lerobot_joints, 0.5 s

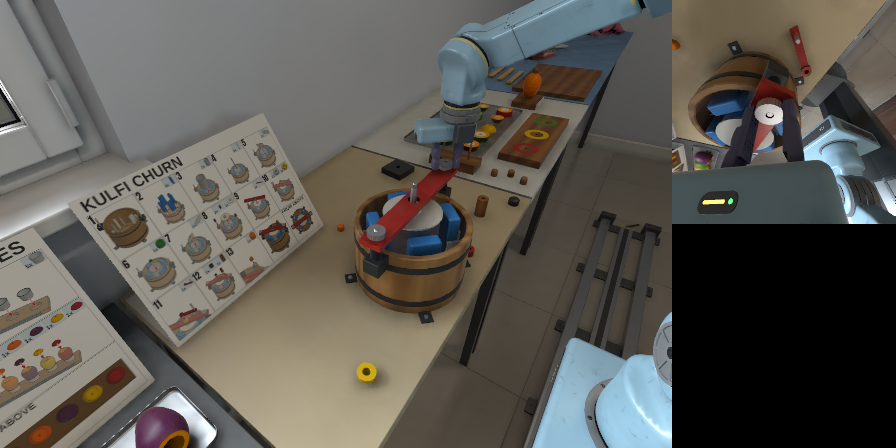R joints 69 34 57 104 -53 71 -151, 476 -238 203, 0 -1 -100, -75 -66 0, 29. Torso joints 472. Base. Camera 243 393 564, 52 -59 -62, -78 -62 -6
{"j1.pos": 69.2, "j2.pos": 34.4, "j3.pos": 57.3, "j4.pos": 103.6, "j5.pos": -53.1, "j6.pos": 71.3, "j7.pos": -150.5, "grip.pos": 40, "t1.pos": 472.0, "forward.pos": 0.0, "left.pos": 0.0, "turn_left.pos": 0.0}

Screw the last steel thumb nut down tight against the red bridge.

{"j1.pos": 65.1, "j2.pos": 30.6, "j3.pos": 50.4, "j4.pos": 104.9, "j5.pos": -46.5, "j6.pos": 67.9, "j7.pos": -113.3, "grip.pos": 27, "t1.pos": 471.3, "forward.pos": 0.1, "left.pos": -0.2, "turn_left.pos": 0.0}
